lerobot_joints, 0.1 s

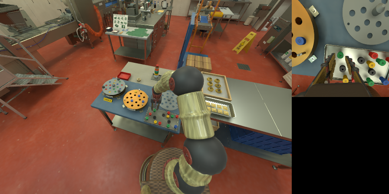R joints -9 17 35 94 0 33 19, 560 86 926, 1 0 -100, -17 -99 0, 36. Torso joints 277. Camera 52 191 1761, 61 -2 -79, -2 -100 0
{"j1.pos": -9.2, "j2.pos": 16.7, "j3.pos": 35.4, "j4.pos": 94.2, "j5.pos": -0.2, "j6.pos": 33.0, "j7.pos": 19.3, "grip.pos": 27, "t1.pos": 276.6}

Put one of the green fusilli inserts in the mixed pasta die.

{"j1.pos": -9.1, "j2.pos": 18.2, "j3.pos": 36.0, "j4.pos": 93.5, "j5.pos": -0.2, "j6.pos": 31.5, "j7.pos": 19.2, "grip.pos": 27, "t1.pos": 276.6}
